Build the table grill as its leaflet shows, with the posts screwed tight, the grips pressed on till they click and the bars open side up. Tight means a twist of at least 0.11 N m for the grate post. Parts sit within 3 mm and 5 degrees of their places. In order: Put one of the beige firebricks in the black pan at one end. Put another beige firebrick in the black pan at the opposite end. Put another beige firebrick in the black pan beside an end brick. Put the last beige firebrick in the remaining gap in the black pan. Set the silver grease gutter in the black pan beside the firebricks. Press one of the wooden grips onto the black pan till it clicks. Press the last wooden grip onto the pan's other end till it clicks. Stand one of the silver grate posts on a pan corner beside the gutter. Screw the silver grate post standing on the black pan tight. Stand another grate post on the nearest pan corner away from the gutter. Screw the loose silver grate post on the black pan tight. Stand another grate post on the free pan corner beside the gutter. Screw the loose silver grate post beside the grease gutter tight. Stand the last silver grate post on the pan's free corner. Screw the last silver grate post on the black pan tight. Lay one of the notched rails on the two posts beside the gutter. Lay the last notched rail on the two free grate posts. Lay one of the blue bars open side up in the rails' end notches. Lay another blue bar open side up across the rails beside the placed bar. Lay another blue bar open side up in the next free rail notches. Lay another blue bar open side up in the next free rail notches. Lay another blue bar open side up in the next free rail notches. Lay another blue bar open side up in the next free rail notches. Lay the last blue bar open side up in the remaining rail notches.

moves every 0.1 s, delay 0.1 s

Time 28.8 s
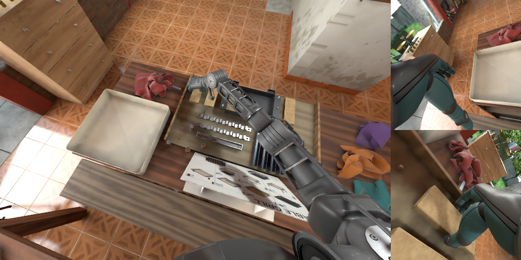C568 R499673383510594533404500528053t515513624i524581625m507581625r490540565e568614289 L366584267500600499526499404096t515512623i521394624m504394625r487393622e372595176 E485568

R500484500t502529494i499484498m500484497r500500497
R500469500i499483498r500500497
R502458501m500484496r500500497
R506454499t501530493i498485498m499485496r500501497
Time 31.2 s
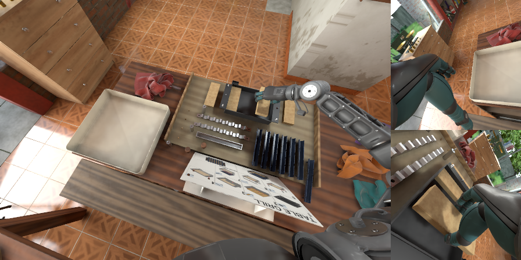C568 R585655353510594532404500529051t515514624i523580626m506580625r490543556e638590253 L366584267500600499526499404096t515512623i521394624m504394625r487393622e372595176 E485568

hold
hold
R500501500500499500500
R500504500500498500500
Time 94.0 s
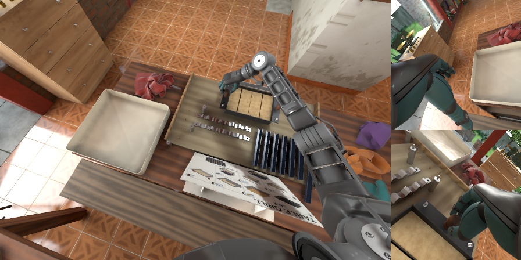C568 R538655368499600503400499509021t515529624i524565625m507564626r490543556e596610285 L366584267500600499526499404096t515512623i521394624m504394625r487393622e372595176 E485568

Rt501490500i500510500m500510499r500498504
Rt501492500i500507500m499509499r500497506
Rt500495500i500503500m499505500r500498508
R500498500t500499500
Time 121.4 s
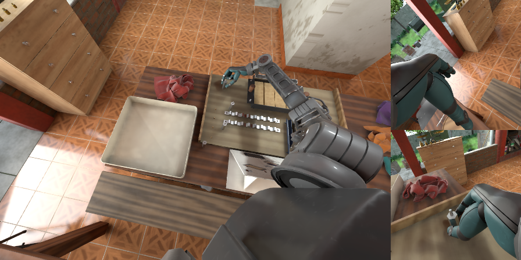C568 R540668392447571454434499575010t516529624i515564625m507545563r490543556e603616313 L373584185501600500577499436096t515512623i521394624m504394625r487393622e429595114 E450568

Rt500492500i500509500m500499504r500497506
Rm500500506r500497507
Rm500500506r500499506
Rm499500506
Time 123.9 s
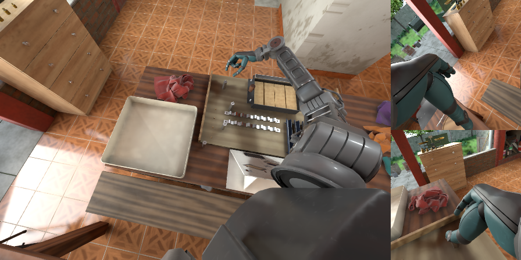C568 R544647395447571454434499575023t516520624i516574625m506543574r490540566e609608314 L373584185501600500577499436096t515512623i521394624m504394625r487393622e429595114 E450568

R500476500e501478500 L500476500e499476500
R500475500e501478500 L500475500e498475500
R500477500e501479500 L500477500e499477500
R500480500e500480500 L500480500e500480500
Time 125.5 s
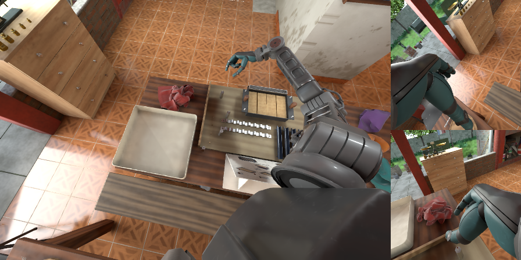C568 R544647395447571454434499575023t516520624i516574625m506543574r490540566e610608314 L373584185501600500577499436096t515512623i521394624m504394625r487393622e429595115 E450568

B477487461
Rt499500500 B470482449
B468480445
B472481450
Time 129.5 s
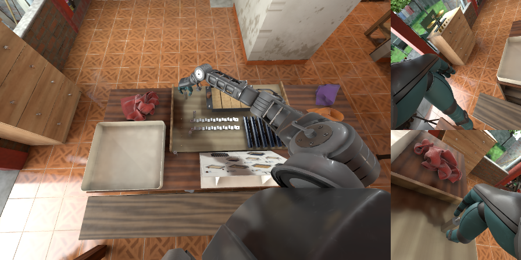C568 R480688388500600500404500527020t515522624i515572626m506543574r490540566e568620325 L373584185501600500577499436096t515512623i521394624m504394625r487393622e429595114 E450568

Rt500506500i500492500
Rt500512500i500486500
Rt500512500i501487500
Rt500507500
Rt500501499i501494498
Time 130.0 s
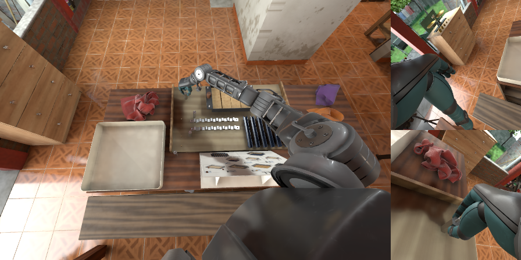C568 R480687388500600500404500527006t515531625i515561627m506543574r490540566e568620325 L373584185501600500577499436096t515512623i521394624m504394625r487393622e429595114 E450568

Rt501507497i502487496m500500498r500500498
Rt502515494i503482493m500500497r500500497
Rt502518494m500500497r500500497
R500497500t502519494i503483493m500500497r500500497
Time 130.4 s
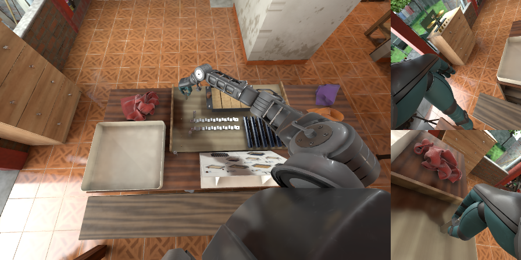C568 R481688388500600500404500527005t515530624i516558626m506543573r490540564e568620325 L373584185501600500577499436096t515512623i521394624m504394625r487393622e429595114 E450568

R500484500m500500497r500500497
R500469501m500500497r500500497
R500459501i502483494m500500497r500501497
R500455500
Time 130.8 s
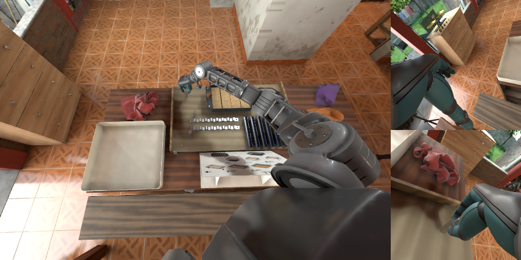C568 R481679388500600500404500527005t515531624i517558626m506544569r490540560e572617327 L373584185501600500577499436096t515512623i521394624m504394625r487393622e429595114 E450568

R501454500t503518494m500500497r500501497
R503454501
R506455503m500500497r500501498
R511456504500499500500
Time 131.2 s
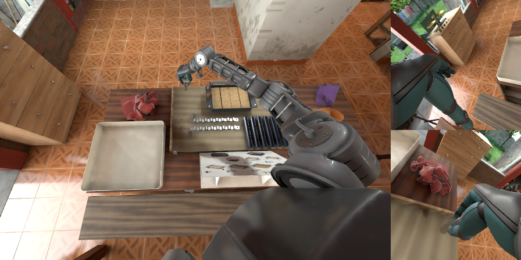C568 R482659388500600500404500527005t515531624i516559626m506544565r490541557e577611330 L373584185501600500577499436096t515512623i521394624m504394625r487393622e429595114 E450568

R520459506500495500500
R530463509500490500500t502517495i503482493m500501498r500501499
R540475512500486500500
R547490514499485500500
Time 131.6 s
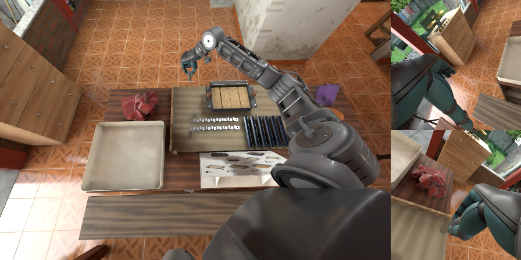C568 R490644391500600501402500519005t515531624i516559626m506544563r490542556e583605333 L373584185501600500577499436096t515512623i521394624m504394625r487393622e429595114 E450568

R548508513499484500500
R543521512500484500500
R532530509500490500500
R521535506500496500500
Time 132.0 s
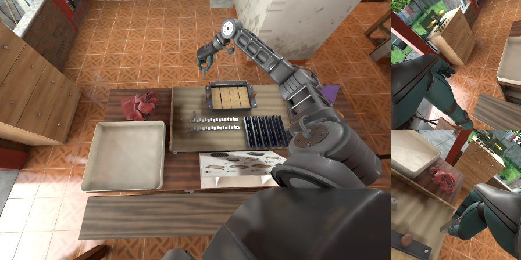C568 R510645397500600500400500496005t515531624i516559626m506545562r490543555e589602332 L373584185501600500577499436096t515512623i521394624m504394625r487393622e429595114 E450568

R512538504
R507539502
R503535501500500499500
R501529500
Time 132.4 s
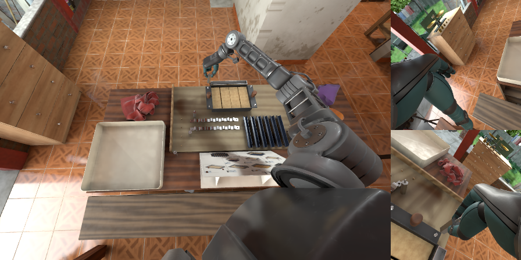C568 R516662399499600500400499492005t515531624i516559626m506545562r490543555e588606330 L373584185501600500577499436096t515512623i521394624m504394625r487393622e429595114 E450568

R500516501
hold
hold
hold
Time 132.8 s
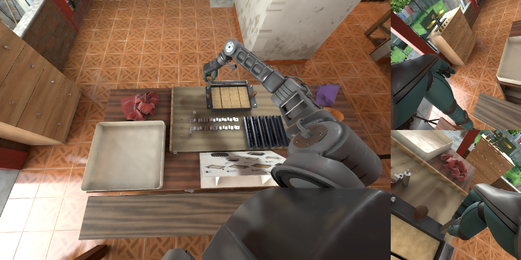C568 R516670399500600500400500492005t515531624i516559626m506545562r490543555e585609329 L373584185501600500577499436096t515512623i521394624m504394625r487393622e429595114 E450568

hold
hold
hold
R499499500
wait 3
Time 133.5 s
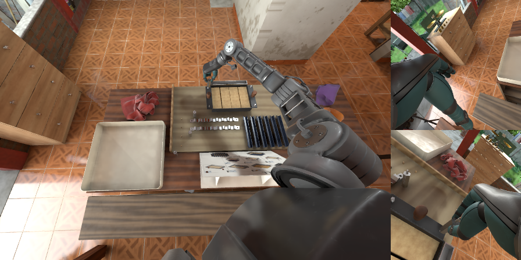C568 R516669399500600500400500492005t515531624i516559626m506545562r490543555e585609329 L373584185501600500577499436096t515512623i521394624m504394625r487393622e429595114 E450568

R500500500499500501500
R499502500499500502500
R499504500
R500506500
R500507500
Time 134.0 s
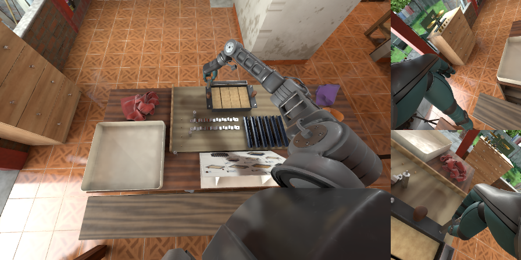C568 R516670399498600499400498492005t515531624i516559626m506545562r490543555e585610329 L373584185501600500577499436096t515512623i521394624m504394625r487393622e429595114 E450568

R500506500
R500504500
R500501500
hold
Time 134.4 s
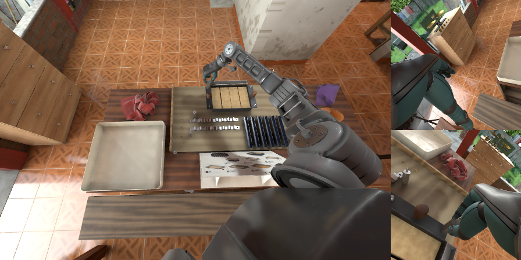C568 R516673399498600499400498492005t515531624i516558626m506545562r490543555e584610329 L373584185501600500577499436096t515512623i521394624m504394625r487393622e429595114 E450568

hold
R501502500500519499500e520498494
R501502501499538499500
R501502499499544500500e531501483
R500502499500542501500t502515496i502485495e518515478
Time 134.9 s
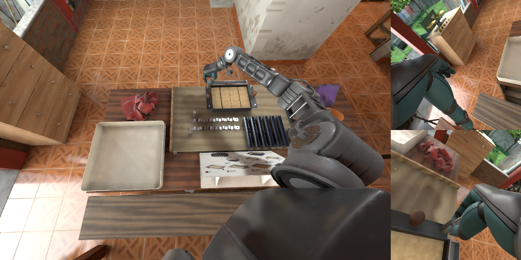C568 R516673399499600499404500528005t515531624i516559626m506545562r490543555e591609326 L373584185501600500577499436096t515512623i521394624m504394625r487393622e429595114 E450568

R500501499500528501500t501506498i501494498
R500501499500512501500t500499500i500501500e501509492
Rt501497500i500503500
Rt501496500i499504500
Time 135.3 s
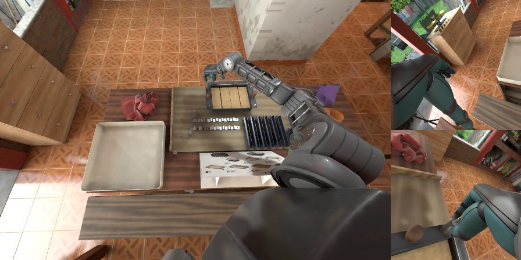C568 R516673399498600499418499558008t514530624i516560626m506545562r490543555e596614320 L373584185501600500577499436096t515512623i521394624m504394625r487393622e429595114 E450568

Rt501495500i499507499m500499504r500498504
Rt500498500r500499505
Rt500501500i500503500m500499508r500499505
R500500500500499500500m500500504r500499506
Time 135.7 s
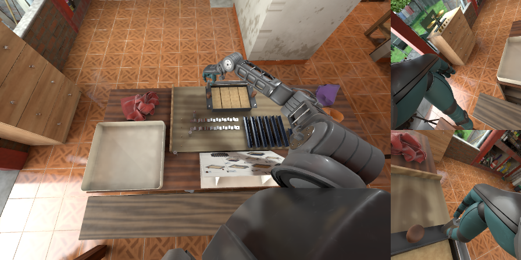C568 R516673399498600499418499558014t515526624i515567625m506543567r490542560e596614320 L373584185501600500577499436096t515512623i521394624m504394625r487393622e429595114 E450568

R500500500500486499500i500499500r500499505e498493508
R500500500501471499500m500500502r500499504
R501499503501466500500
R501500505500477500500m500500502
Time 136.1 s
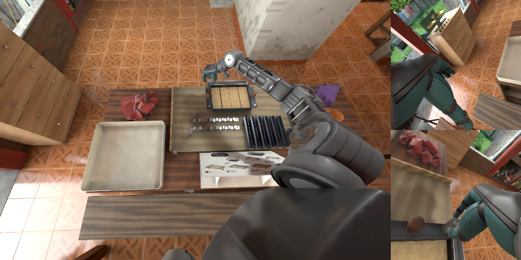C568 R516673399499600500406499533013t515527624i515567625m507543570r490540565e594612323 L373584185501600500577499436096t515512623i521394624m504394625r487393622e429595114 E450568

R500500508m500500502
R494500507501499499500m500500502
R488500502m500500502
R488500493500500500500m500500502
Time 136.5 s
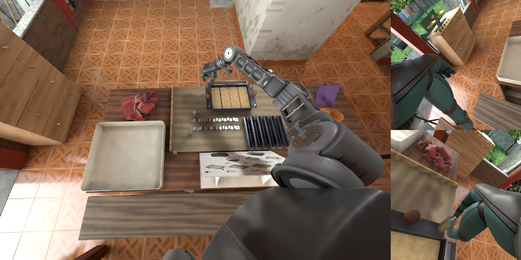C568 R514673402500600500402500520015t514525625i515567625m507543573r490540566e587612326 L373584185501600500577499436096t515512623i521394624m504394625r487393622e429595114 E450568

R493500484
R501501480t504506499
R508501482t507509499
R515500494t505508499
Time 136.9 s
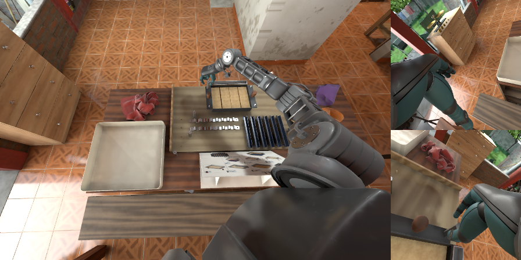C568 R514673396500600500402500519015t514525624i515567625m507543574r490540566e591612324 L373584185501600500577499436096t515512623i521394624m504394625r487393622e429595114 E450568

R518499505t501501500
R514499513
R507501517t499498501m499501500
R500501520i500495499
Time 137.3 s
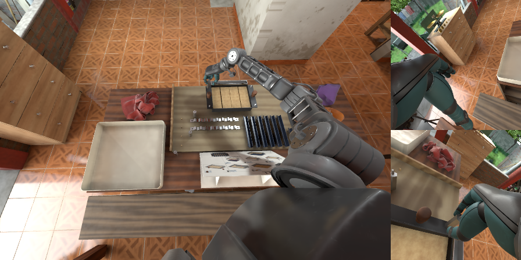C568 R519673399499600500402499519014t516528624i515572626m506543574r490540566e593611324 L373584185501600500577499436096t515512623i521394624m504394625r487393622e429595114 E450568

R492500517i500493499
R484500506
R481500496i500499500
R487500487i500501500
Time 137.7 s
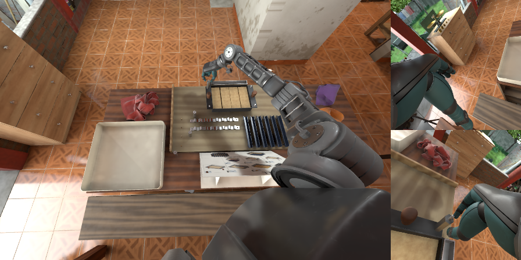C568 R514673402500600500402500520013t514526625i515565625m506544574r490540566e586612327 L373584185501600500577499436096t515512623i521394624m504394625r487393622e429595114 E450568

R494500481
R501501479t505504499
R508501482t508508499
R515500494
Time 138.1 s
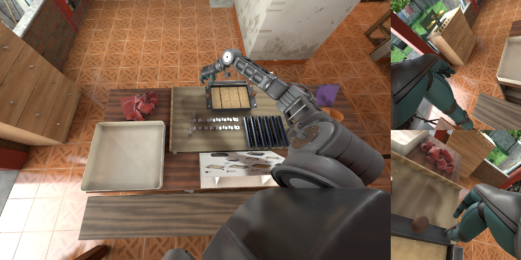C568 R514673396500600500402500519015t514525625i516566625m506544574r490540566e591612324 L373584185501600500577499436096t515512623i521394624m504394625r487393622e429595114 E450568

R518499505t501501500
R513500513t499499500
R507501518
R500500521i499496500
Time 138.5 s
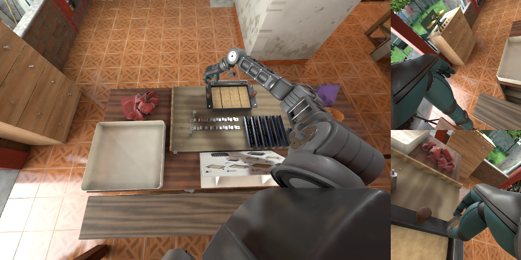C568 R519673398499600499402499519014t516528624i516571626m506544574r490540566e594611323 L373584185501600500577499436096t515512623i521394624m504394625r487393622e429595114 E450568

R492500517
R484500505
R481500495
R487500487i500500499
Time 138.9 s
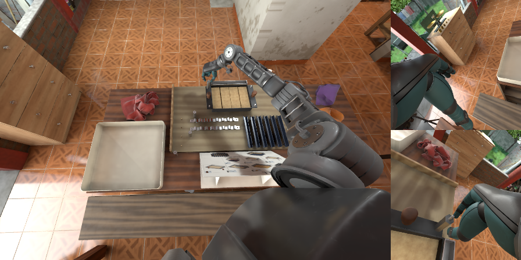C568 R515673403500600500402500520012t515527624i515566626m506544574r490540566e587612327 L373584185501600500577499436096t515512623i521394624m504394625r487393622e429595114 E450568

R493500482
R501501480t506504500e519496493
R508501482t509508500
R515500494t506508499
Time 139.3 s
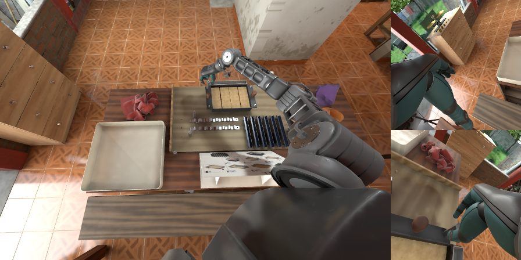C568 R515673395500600500402500520013t515526625i516566625m506544574r490540566e593611324 L373584185501600500577499436096t515512623i521394624m504394625r487393622e429595114 E450568

R519500504t501502500
R513499513t498499500
R506500517
R499500517i499497500
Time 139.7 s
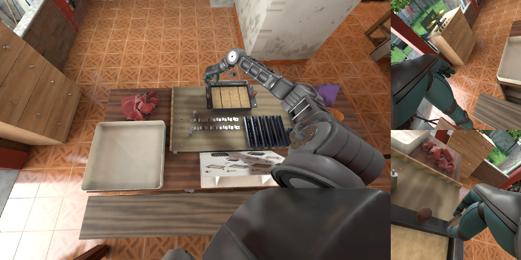C568 R519673398499600499402499519014t516528624i516570626m506544574r490540566e595611324 L373584185501600499577499436096t515512623i521394624m504394625r487393622e429595114 E450568

R492500511i499494500
R491501503i499495500
Ri500498500
Ri500500499
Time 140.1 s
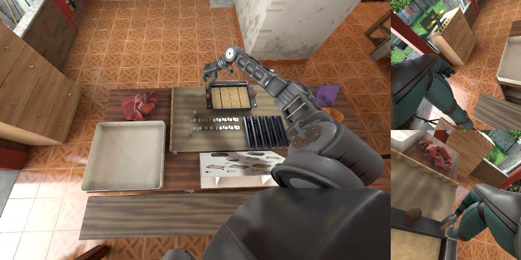C568 R517673401500600500402500520012t515528624i515566626m506544574r490540566e589611326 L373584185501600500577499436096t515512623i521394624m504394625r487393622e429595114 E450568

Ri500501500
R499499501
R493500501
R487500500
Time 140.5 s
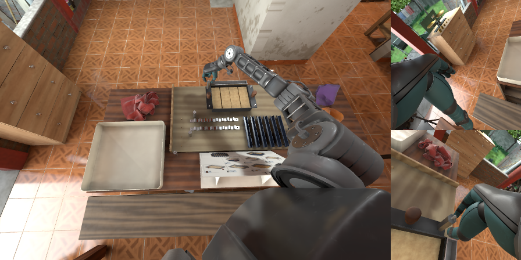C568 R516673402500600500402500520013t515527624i515567626m506544574r490540566e589611326 L373584185501600500577499436096t515512623i521394624m504394625r487393622e429595114 E450568

R488500492
R493500484
R501501480t506506500
R508501483t508508499
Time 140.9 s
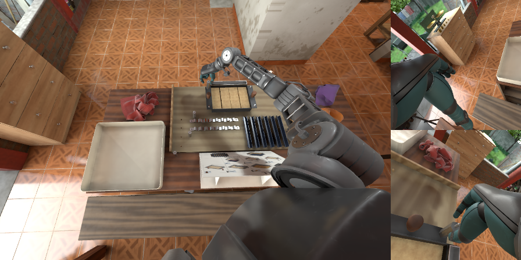C568 R513673397500600500402500520018t512523625i515567626m506544574r490540566e591612325 L373584185501600500577499436096t515512623i521394624m504394625r487393622e429595114 E450568

R515500494t505508499
R518499504t500501500
R513499513
R507501518
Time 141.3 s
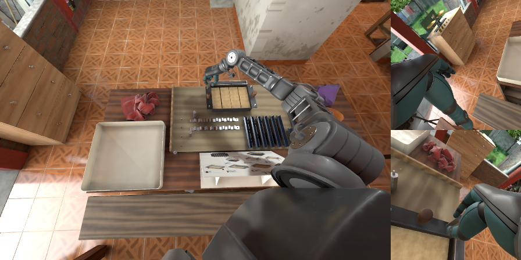C568 R519673396499600500402499519012t516529624i516569626m506544574r490540566e595611323 L373584185501600500577499436096t515512623i521394624m504394625r487393622e429595114 E450568

R500500521t499499500i499496499
R492500516i499493499
R484500505i500496499
R481501496i500499500
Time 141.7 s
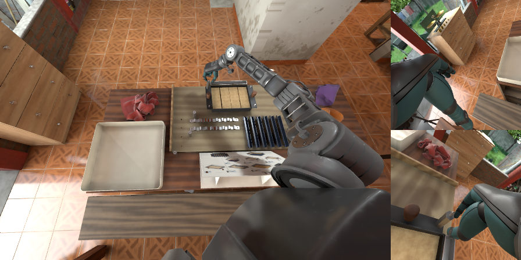C568 R517673403500600500402500520012t515527625i515566626m506544574r490540566e588611326 L373584185501600500577499436096t515512623i521394624m504394625r487393622e429595114 E450568

R487500488
R494500482i500501500
R501501479
R508501482t509507499
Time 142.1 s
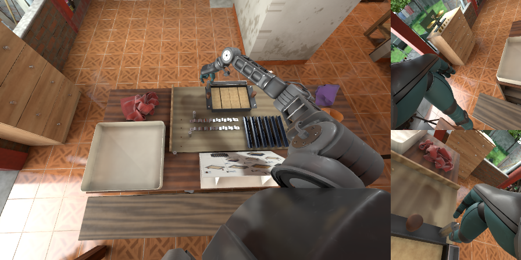C568 R513673398500600500402500519019t509521625i515566625m506544574r490540566e588612326 L373584185501600500577499436096t515512623i521394624m504394625r487393622e429595114 E450568

R515500493t506508499
R518499504t501502500
R513499513t499499500
R506500518t498498500
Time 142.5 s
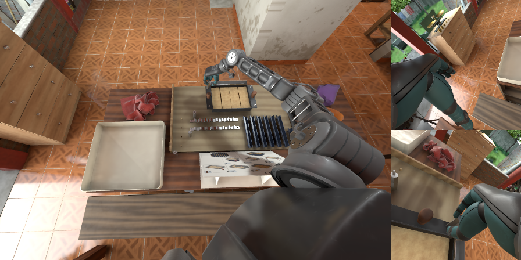C568 R519673397499600499402499519013t516528624i516570626m506544574r490540566e594611324 L373584185501600500577499436096t515512623i521394624m504394625r487393622e429595114 E450568

R500500521i499496499
R492500517i499494499
R484500506
R481500496i500499500
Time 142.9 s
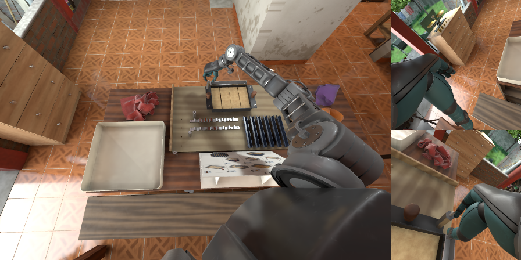C568 R517673403500600500402500520013t515527624i515566625m506544574r490540566e588611326 L373584185501600500577499436096t515512623i521394624m504394625r487393622e429595114 E450568

R487500487
R494501481
R502501479t506504500
R508501482t509507500e522494493
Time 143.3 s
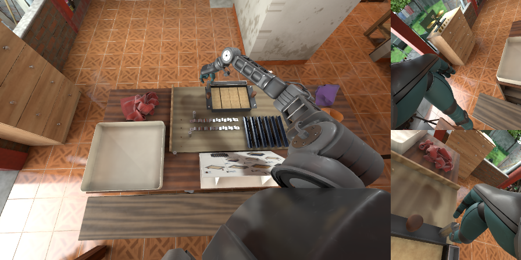C568 R513673398500600500402500519019t509521625i515566625m506544574r490540566e589612325 L373584185501600500577499436096t515512623i521394624m504394625r487393622e429595114 E450568

R514500494t506507499
R518499505t501502500
R513500513t499499500
R507500518
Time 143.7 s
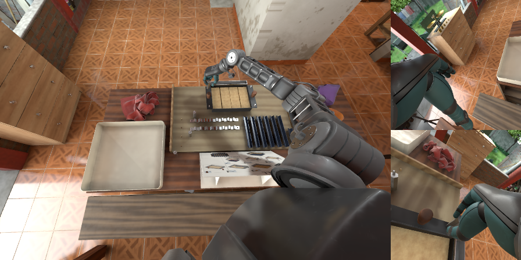C568 R519673396499600500402499519012t517529624i516568626m506544574r490540566e595610324 L373584185501600500577499436096t515512623i521394624m504394625r487393622e429595114 E450568

R500500521
R493500517t499500500i499494499
R484501505
R482500496i500499500
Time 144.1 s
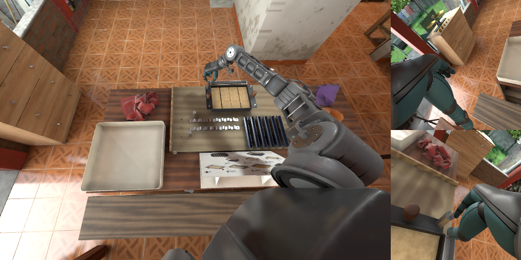C568 R517673403499600500402500520013t515527624i515566625m506544574r490540566e588611327 L373584185501600500577499436096t515512623i521394624m504394625r487393622e429595114 E450568

R487500487
R493500482
R501501480
R508501482t509507500
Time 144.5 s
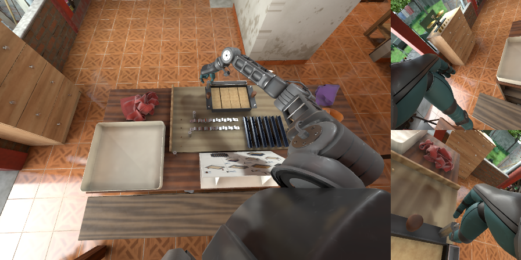C568 R513673398500600500402500519019t509521625i515566625m506544574r490540566e589611326 L373584185501600500577499436096t515512623i521394624m504394625r487393622e429595114 E450568

R515500493t507508499
R518499505t501502500
R513499513t499499500
R506500517
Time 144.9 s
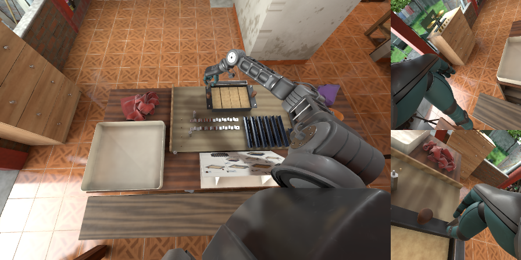C568 R519673397499600499402499519013t516528624i516569626m506544574r490540566e595610324 L373584185501600500577499436096t515512623i521394624m504394625r487393622e429595114 E450568

R499500517t499499500
R492500511i499494499
R492501503i499495499
R496500500i500499500
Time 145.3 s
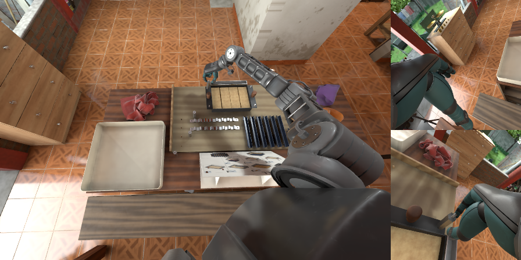C568 R517673402500600500402500520012t515527624i515566625m506544574r490540566e589611326 L373584185501600500577499436096t515512623i521394624m504394625r487393622e429595114 E450568

hold
R500500500i500501500
hold
hold
R493500501
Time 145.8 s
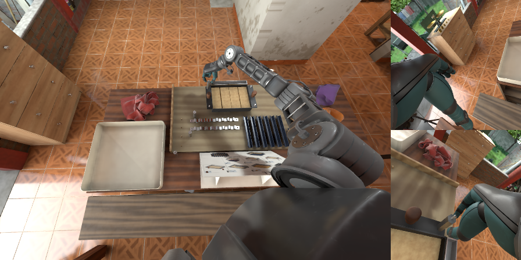C568 R517673402500600500402500520013t515527624i515566625m506544574r490540566e589611326 L373584185501600500577499436096t515512623i521394624m504394625r487393622e429595114 E450568

R486500501
R487500492
R493500483
R502500480t505506499
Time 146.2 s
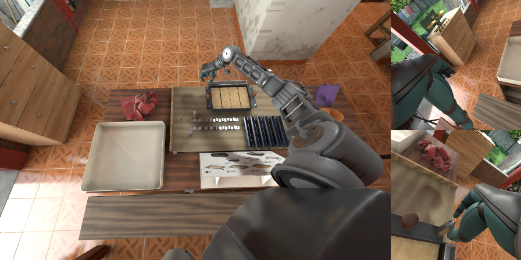C568 R513673401500600500402500520018t511522625i515566625m506544574r490540566e587612326 L373584185501600500577499436096t515512623i521394624m504394625r487393622e429595114 E450568

R508500483t507509499
R515500494t504507499
R518500504t501501500
R513500513t499499500
